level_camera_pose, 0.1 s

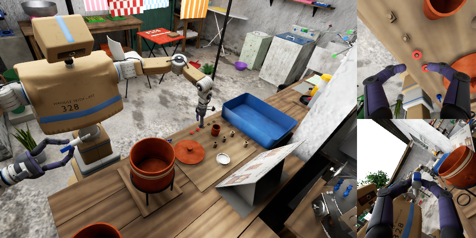R -331 520 427, 78 -17 60, 42 85 -31, 14, tips 0 -15 145, 0 15 146. L 206 836 940, -1 100 -1, 14 -1 -99, 40, tips 0 29 130, 0 -28 130. Base. Camera 907, 6 65 76, 100 -9 0
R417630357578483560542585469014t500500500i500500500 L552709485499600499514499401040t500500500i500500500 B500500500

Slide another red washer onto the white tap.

R417630357578483559542586470000t500525486i500462476 L552710486500600500505500400041i500499500
